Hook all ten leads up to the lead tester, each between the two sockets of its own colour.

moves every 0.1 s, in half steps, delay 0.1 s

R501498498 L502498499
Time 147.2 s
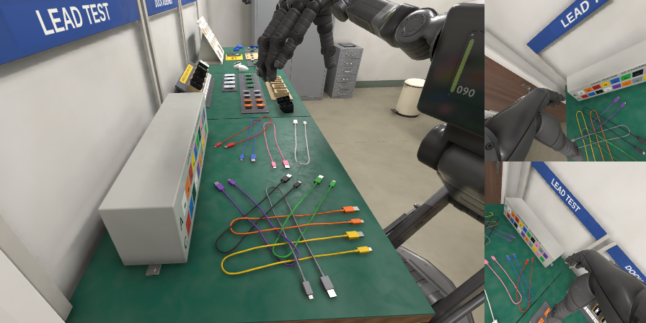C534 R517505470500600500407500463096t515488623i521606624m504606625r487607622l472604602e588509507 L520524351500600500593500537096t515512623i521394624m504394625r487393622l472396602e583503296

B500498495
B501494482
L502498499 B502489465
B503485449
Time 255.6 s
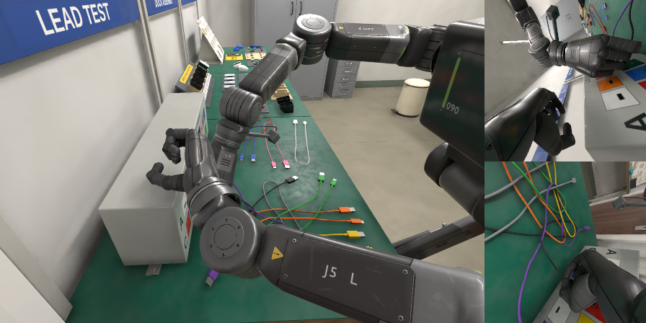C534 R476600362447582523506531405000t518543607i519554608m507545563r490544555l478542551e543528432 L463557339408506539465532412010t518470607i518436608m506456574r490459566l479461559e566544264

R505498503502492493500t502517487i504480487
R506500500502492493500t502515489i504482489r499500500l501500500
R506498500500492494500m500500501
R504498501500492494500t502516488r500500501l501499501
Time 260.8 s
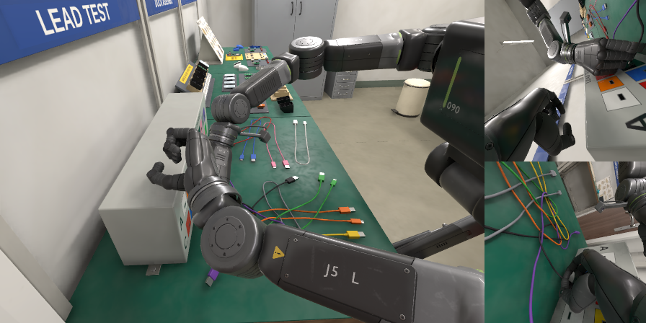C534 R476603362455590498511504401000t518542608i519553609m507545563r490543556l478542551e544541441 L463557339408506539465532412010t518470607i518436608m506456574r490459566l479461559e566544264

R516496504
R520498502500500494500t506529472i508472473r500500499
R519500501500498487500t505526477i507474477m500501499r500501498l500500499
R515500502501498483500t504522481i506477481m500501498l500501498
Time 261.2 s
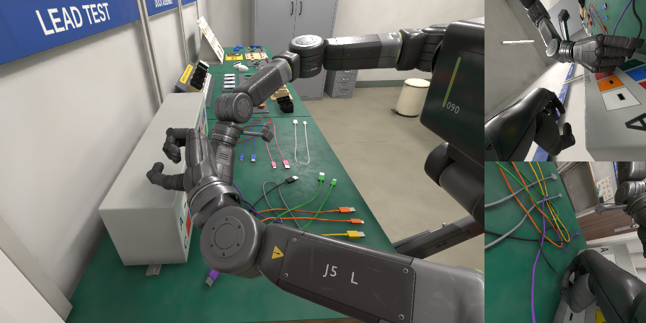C534 R478603362457590498511503401000t518542608i519553609m507545563r490543556l478542550e544540442 L463557339408506539465532412010t518470607i518436608m506456574r490459566l479461559e566544264

R515500500501496481500t503519485i505481485
R515498500501496481500t502517488i504483488l500500501
R515498500501496481500m500500501
R515498502501496481500r499500501
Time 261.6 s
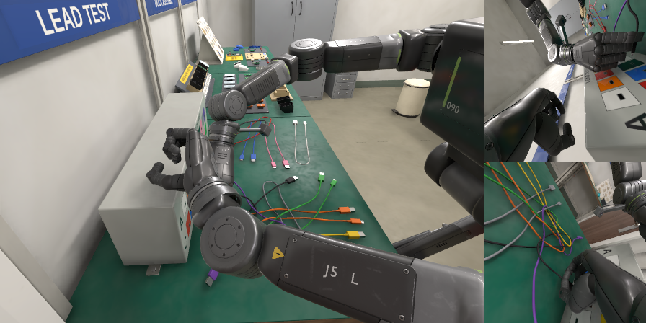C534 R481603362469595498514502401000t518541608i519552609m507546561r490544554l478543550e544542440 L463557339408506539465532412010t518470607i518436608m506456574r490459566l479461559e566544264

R515498500501496481500
R515498502501498483500
R515500500501498483500l501499500
R513500500500498485500
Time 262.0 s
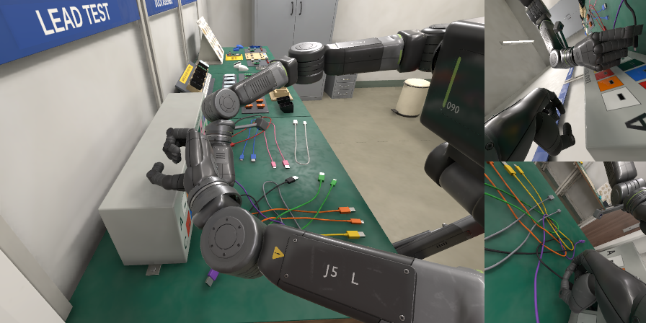C534 R484604362482598498516501401000t518541608i519552609m507546562r489544555l478543550e544543436 L463557339408506539465532412010t518470607i518436608m506456574r490459566l479461559e566544264

R509502502500498487500
R507504502501498489500
R509508502503500489500
R509508502503500489500
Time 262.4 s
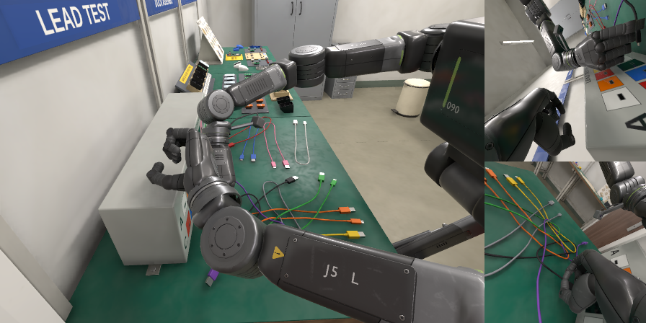C534 R486605361491600498518500402000t518541608i519552609m507546562r489544555l478542550e543544432 L463557339408506539465532412010t518470607i518436608m506456574r490459566l479461559e566544264

R507508502502500491500
R504512501500500494500
R503514503
R502508501
